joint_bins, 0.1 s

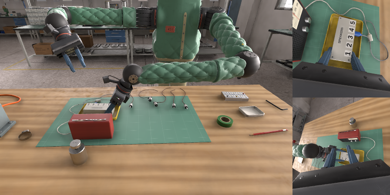R joints 99 73 -98 108 -73 43 7, 808 -378 1059, 49 56 -67, 47 -81 -34, 34. L joints 74 11 -86 87 -102 55 -8, 778 -286 848, 9 -57 -82, -99 -14 -1, 56. Torso joints 630. Camera 1365 -8 1276, -85 -15 -51, -17 99 0

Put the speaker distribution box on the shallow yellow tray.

128 128 128 128 128 128 128 78 128 128 128 128 128 128 128 157 128
